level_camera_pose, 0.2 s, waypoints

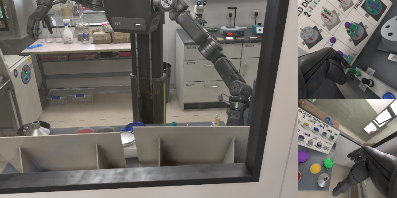R -459 254 1230, 0 100 0, -39 0 -92, 81, tips 13 -10 103, 18 89 104, 3 90 105, -11 90 102, -24 88 86. L 315 655 1007, 0 100 0, 39 0 92, 10, tips 12 -23 105, 13 -55 106, 5 -37 62, -8 -34 56, -18 -33 50. Base. Camera 718, -1 42 91, 100 3 0
R385563558500600500461500408081t500500500i500500500m500500500r500500500l500500500 L579664502500600500539500592010t500500500i500500500m500500500r500500500l500500500 B500500500

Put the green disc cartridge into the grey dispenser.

L578665502500600500539500592011r500500499l501500499
